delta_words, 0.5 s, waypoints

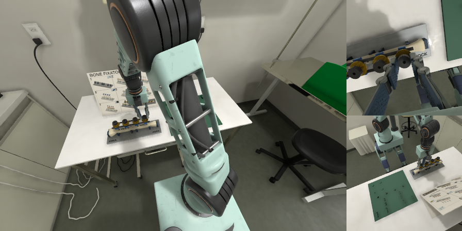R -173 519 437, 2 100 1, 97 -2 25, 27. Base. Camera 1421, 0 76 64, 100 0 0

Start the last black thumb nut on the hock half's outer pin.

R down 2 close 26
